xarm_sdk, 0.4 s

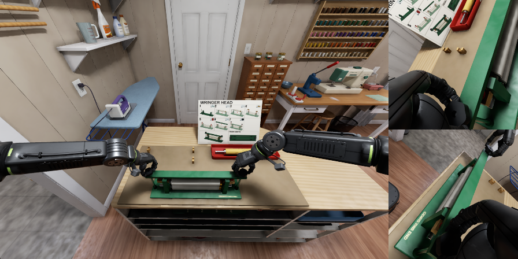R 448 -208 165, -1 -17 -99, 7 98 -17, 30, tips 13 18 104, 21 60 105, 5 60 105, -9 34 48, -18 34 43. L 448 202 165, -13 10 -99, -83 53 16, 30, tips 12 -19 104, 20 -62 105, 5 -61 105, -8 -34 48, -18 -34 43. Base. Camera 139 1 668, 76 1 -65, 1 -100 0
right.set_servo_cartesian([448.0, -208.1, 165.4, -170.5, 0.1, 176.2])
right.set_gripper_position(312)
right.move_thumb(12.6, 17.9, 104.4)
right.move_index(20.5, 59.8, 105.2)
right.move_middle(5.3, 60.5, 105.1)
right.move_ring(-8.7, 34.4, 47.6)
right.move_little(-18.1, 34.2, 43.5)
left.set_servo_cartesian([447.9, 201.6, 165.4, 170.6, 0.5, -122.8])
left.set_gripper_position(312)
left.move_thumb(12.1, -19.3, 104.2)
left.move_index(20.0, -61.7, 104.8)
left.move_middle(5.4, -61.3, 105.1)
left.move_ring(-8.2, -34.4, 48.0)
left.move_little(-18.2, -34.5, 43.4)
base.move(0.0, 0.0, 0.0)

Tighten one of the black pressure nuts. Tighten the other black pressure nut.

right.set_servo_cartesian([448.4, -208.7, 165.8, -171.2, -0.1, 117.9])
right.set_gripper_position(154)
right.move_thumb(14.1, 34.2, 100.3)
right.move_index(18.9, 50.7, 103.3)
right.move_middle(5.0, 52.9, 103.1)
right.move_ring(-8.8, 34.5, 47.4)
right.move_little(-17.8, 34.2, 43.5)
left.set_servo_cartesian([449.0, 201.4, 166.1, 171.4, -0.1, -180.6])
left.set_gripper_position(154)
left.move_thumb(13.5, -33.4, 100.4)
left.move_index(19.0, -52.0, 102.8)
left.move_middle(5.4, -52.9, 102.9)
left.move_ring(-9.1, -36.0, 46.4)
left.move_little(-18.2, -35.2, 42.6)
base.move(0.1, -0.1, 0.0)
